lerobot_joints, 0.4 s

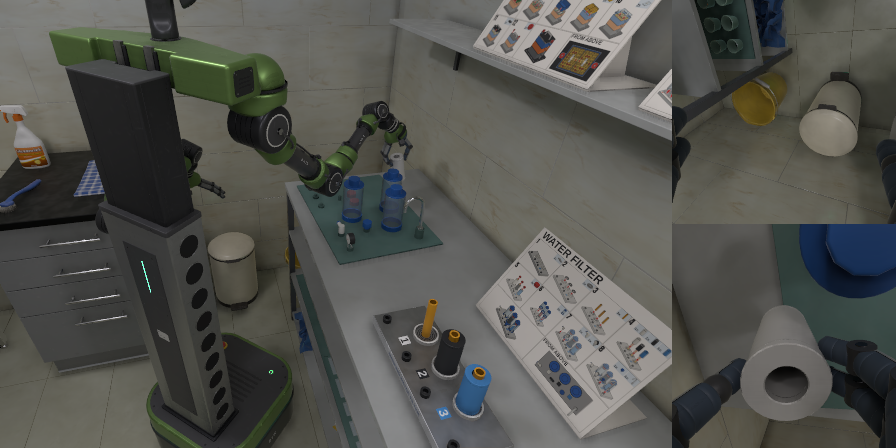R joints 6 41 80 -28 -75 -145, 759 -355 187, 19 -11 -98, -70 68 -21, 45, tips 0 -31 145, 12 31 146, -12 31 146. L joints 6 -32 144 -23 -109 -64, 300 255 37, 40 -17 -90, -51 78 -37, 126, tips 0 75 145, 12 -74 147, -12 -74 147. Torso joints 628. Base. Camera -690 -847 883, 74 38 -56, 48 -87 4
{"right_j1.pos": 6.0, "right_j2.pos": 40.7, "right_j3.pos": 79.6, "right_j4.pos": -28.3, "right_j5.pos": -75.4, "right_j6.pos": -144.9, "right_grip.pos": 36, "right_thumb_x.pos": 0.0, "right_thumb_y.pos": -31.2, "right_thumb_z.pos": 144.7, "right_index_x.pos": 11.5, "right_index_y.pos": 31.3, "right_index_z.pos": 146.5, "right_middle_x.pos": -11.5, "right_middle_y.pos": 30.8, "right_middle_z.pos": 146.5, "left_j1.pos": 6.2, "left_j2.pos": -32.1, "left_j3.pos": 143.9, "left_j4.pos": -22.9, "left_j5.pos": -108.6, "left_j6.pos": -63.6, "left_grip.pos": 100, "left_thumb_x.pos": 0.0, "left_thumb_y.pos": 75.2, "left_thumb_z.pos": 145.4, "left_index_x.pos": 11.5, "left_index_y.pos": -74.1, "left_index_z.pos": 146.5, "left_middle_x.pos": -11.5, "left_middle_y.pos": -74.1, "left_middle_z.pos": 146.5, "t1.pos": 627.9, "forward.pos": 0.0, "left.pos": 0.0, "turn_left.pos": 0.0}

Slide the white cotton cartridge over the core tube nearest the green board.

{"right_j1.pos": 12.0, "right_j2.pos": 34.3, "right_j3.pos": 98.6, "right_j4.pos": -36.8, "right_j5.pos": -80.5, "right_j6.pos": -139.5, "right_grip.pos": 24, "right_thumb_x.pos": 0.0, "right_thumb_y.pos": -16.2, "right_thumb_z.pos": 141.2, "right_index_x.pos": 11.5, "right_index_y.pos": 17.5, "right_index_z.pos": 143.5, "right_middle_x.pos": -11.5, "right_middle_y.pos": 18.0, "right_middle_z.pos": 144.0, "left_j1.pos": 6.2, "left_j2.pos": -32.1, "left_j3.pos": 143.9, "left_j4.pos": -22.9, "left_j5.pos": -108.6, "left_j6.pos": -63.6, "left_grip.pos": 100, "left_thumb_x.pos": 0.0, "left_thumb_y.pos": 75.2, "left_thumb_z.pos": 145.4, "left_index_x.pos": 11.5, "left_index_y.pos": -74.1, "left_index_z.pos": 146.5, "left_middle_x.pos": -11.5, "left_middle_y.pos": -74.1, "left_middle_z.pos": 146.5, "t1.pos": 628.0, "forward.pos": -0.1, "left.pos": -0.1, "turn_left.pos": 0.0}
